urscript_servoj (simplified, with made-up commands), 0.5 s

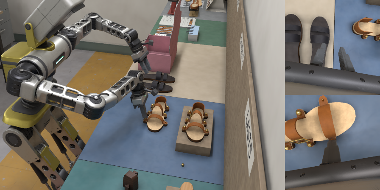R joints 72 -4 -82 70 -123 88 73, 485 85 43, 23 0 -97, -1 -100 0, 0. L joints 74 89 -77 119 -102 60 23, 436 379 136, 49 -8 -87, -17 -99 0, 33. Torso joints 358. Base. Camera 743 -1198 965, -18 83 -53, 97 22 2
right: servoj([1.2513, -0.0658, -1.4268, 1.2279, -2.1499, 1.5435, 1.2692])
right: rq_move(255)
left: servoj([1.2906, 1.5573, -1.3355, 2.0686, -1.7857, 1.0506, 0.3956])
left: rq_move(179)
set_torso([0.358])
set_base([0.000, 0.000, 0.0000])

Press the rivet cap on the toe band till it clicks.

right: servoj([1.2300, -0.0714, -1.4435, 1.2047, -2.1658, 1.5137, 1.2640])
left: servoj([1.2897, 1.5532, -1.3363, 2.0624, -1.7847, 1.0504, 0.3931])
set_base([0.000, 0.000, -0.0003])
